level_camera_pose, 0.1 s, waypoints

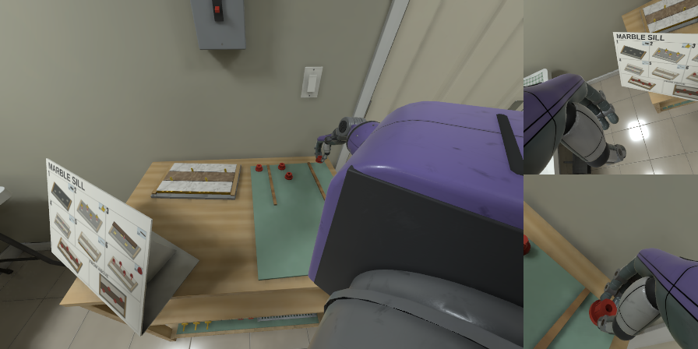R 268 475 660, 0 100 0, -26 0 97, 15, tips 15 29 124, 24 60 126, 6 58 124, -10 41 59. L -562 45 22, 14 91 -40, 30 -42 -85, 30, tips 15 -24 125, 23 -69 125, 6 -69 125, -10 -40 66. Base. Head -49 41. Camera 548, 0 66 75, 100 0 0
R567619415500600500474500597015t500500500i500500500m500500500r500500500 L359511256514591460530458415030t500500500i500500500m500500500r500500500 B500500500 E500500

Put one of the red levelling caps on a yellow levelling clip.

R567617415500600500474500597001t503521493i498487495m499492496r500502497 Lm500500501 E501500
